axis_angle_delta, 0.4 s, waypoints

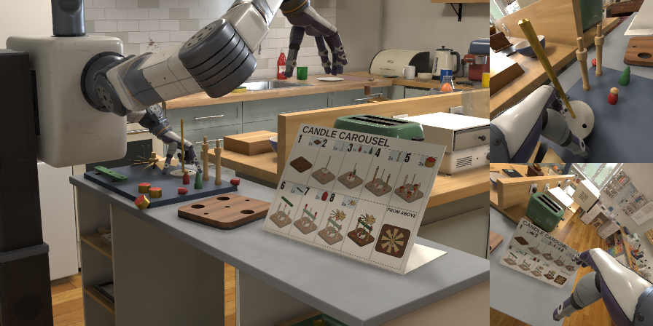R 409 -395 436, 0 0 -100, 100 0 0, 96, tips 15 -12 123, 21 106 124, 4 106 125, -13 107 122, -28 104 102. L 583 403 37, -19 -32 -93, -87 50 0, 72, tips 15 12 123, 15 -106 124, 6 -44 75, -10 -40 66, -21 -39 59. Base. Camera -543 -1424 563, 59 78 -23, 80 -60 0

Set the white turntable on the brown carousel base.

right position: 0.0 0.0 0.0
left position: 0.0 0.0 -0.1; gripper: 5.6; thumb: 0.0 -1.1 0.2; index: 0.0 1.2 0.2; middle: 0.0 0.1 0.1; ring: 0.0 0.0 0.0; little: 0.0 0.0 0.0
base: 0.0 0.0 0.0
